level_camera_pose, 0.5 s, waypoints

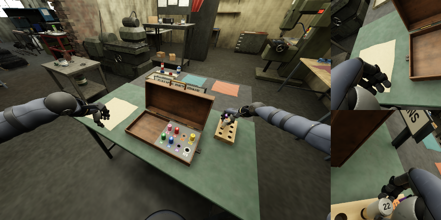R 415 565 509, 0 100 0, -34 0 94, 22, tips 15 26 124, 24 64 125, 7 63 125, -10 40 60, -21 40 54. L -301 407 367, 0 100 0, -1 0 -100, 34, tips 15 -22 124, 21 -72 125, 4 -71 125, -13 -73 122, -28 -74 109. Base. Head 0 42. Camera 680, 0 67 74, 100 0 0
R604641377500600500466500594022t500500500i500500500m500500500r500500500l500500500 L425602342500600500499500400034t500500500i500500500m500500500r500500500l500500500 B500500500 E500500

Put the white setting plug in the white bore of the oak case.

R594626360500600502466499594007t502520494i498492497m499491497r500501496l500501497 L424602342500600500499500400033 B500500501 E501500
